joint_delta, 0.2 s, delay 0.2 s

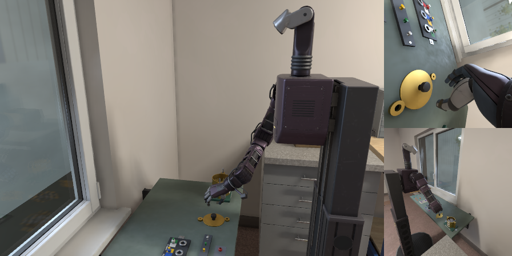R joints 16 38 -78 105 -27 -67 60, 356 -122 83, 23 -36 -90, 91 40 8, 41, tips 13 12 105, 18 66 105, 3 66 105, -11 66 102, -23 68 92. Torso joints 789. Base. Camera 192 1006 776, 22 -93 -28, -98 -22 -2

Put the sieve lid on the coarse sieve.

R491458488422458537533501t500500500r500500500l500500500
